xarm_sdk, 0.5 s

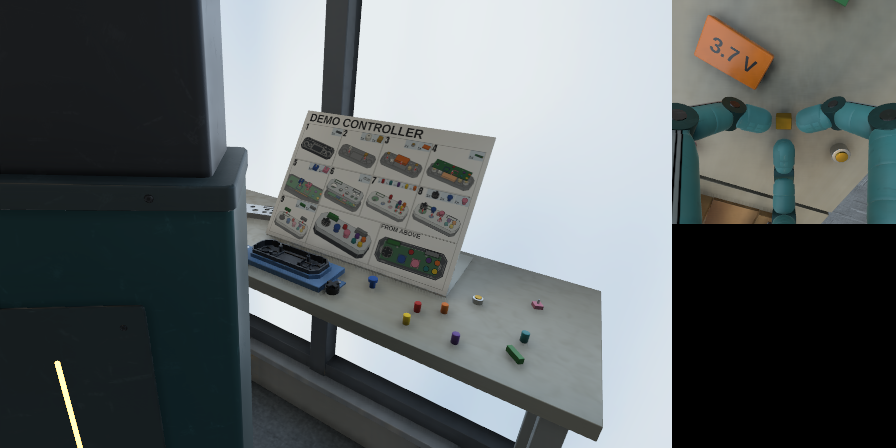R 577 125 14, -2 -10 -99, -69 73 -6, 23, tips 0 -20 136, 17 10 136, -17 10 136. Base. Camera -400 -141 376, 91 -15 -38, -14 -99 6
arm.set_servo_cartesian([576.8, 124.6, 13.9, -176.8, -4.9, -136.9])
arm.set_gripper_position(134)
arm.move_thumb(0.0, -20.0, 136.2)
arm.move_index(17.2, 9.9, 136.2)
arm.move_middle(-17.2, 9.9, 136.2)
base.move(0.0, 0.0, 0.0)

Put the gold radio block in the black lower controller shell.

arm.set_servo_cartesian([576.3, 124.4, 4.6, -176.9, -4.8, -136.9])
arm.move_thumb(0.0, -20.1, 136.1)
arm.move_index(17.3, 9.8, 136.1)
arm.move_middle(-17.4, 9.9, 136.1)
